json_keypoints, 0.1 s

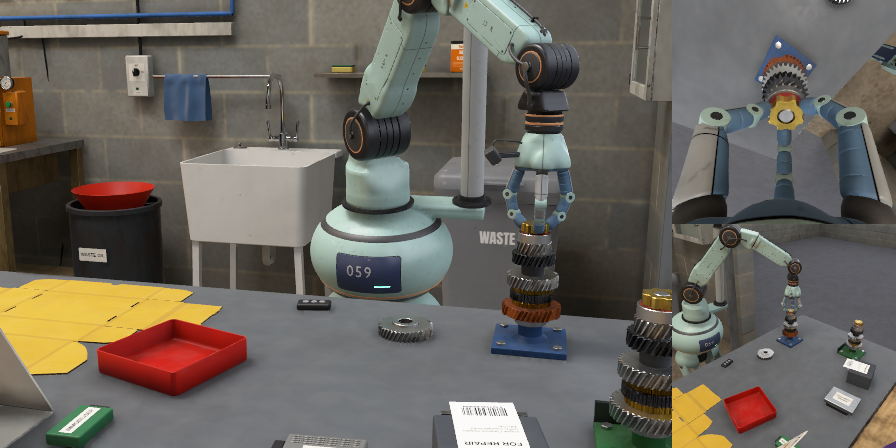R 395 354 212, 0 0 -100, -100 -1 0, 32, tips 0 -24 144, 25 13 145, -17 10 144. Base. Camera 1669 332 487, -95 -24 -22, -24 97 -1
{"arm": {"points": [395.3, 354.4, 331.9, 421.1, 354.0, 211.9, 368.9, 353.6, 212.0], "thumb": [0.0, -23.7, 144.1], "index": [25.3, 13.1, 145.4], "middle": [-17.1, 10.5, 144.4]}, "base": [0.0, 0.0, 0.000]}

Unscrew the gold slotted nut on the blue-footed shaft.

{"arm": {"points": [394.1, 350.1, 333.9, 410.8, 357.4, 213.9, 377.3, 341.5, 214.0], "thumb": [0.0, 2.3, 130.1], "index": [-10.8, -9.9, 119.4], "middle": [15.9, -3.5, 120.4]}, "base": [0.1, -0.1, -0.001]}
